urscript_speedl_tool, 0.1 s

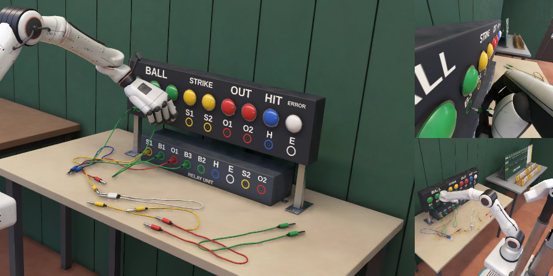R -110 568 1932, 31 87 39, 79 0 -62, 0, tips 22 50 154, 26 78 157, 9 64 89, -14 61 79, -31 60 72. Base. Camera 755, 2 30 95, 100 -7 0

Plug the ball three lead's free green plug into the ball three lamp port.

speedl(in_tool([0.019, 0.000, -0.008, 0.00, 0.00, 0.00]), a=5)
rq_move(255)
set_thumb([0.000, 0.000, 0.000])
set_index([0.000, 0.000, 0.000])
set_middle([0.000, 0.000, 0.000])
set_ring([0.000, 0.000, 0.000])
set_little([0.000, 0.000, 0.000])
set_base([0.000, 0.000, 0.00])
